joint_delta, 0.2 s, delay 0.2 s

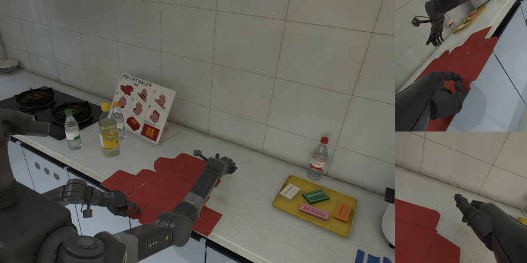R joints 68 10 -14 41 25 -47 15, 795 -222 845, 29 29 -91, 95 -18 24, 0, tips 65 96 80, 23 81 105, 5 84 111, -13 79 106, -31 69 91. L joints 33 24 -51 130 15 -76 30, 403 -8 805, 20 -15 -97, -78 58 -25, 0, tips 33 -78 95, 29 -110 122, 5 -40 64, -10 -38 58, -22 -38 54. Torso joints 219. Base. Camera -220 -642 1702, 76 40 -51, 49 -87 4

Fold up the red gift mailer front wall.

R491485499452496564492500t500500499i500500500m500500500r500500500l500500499 L485512483479481541506500i500500500m500500500r500500500l500500500 B500500500
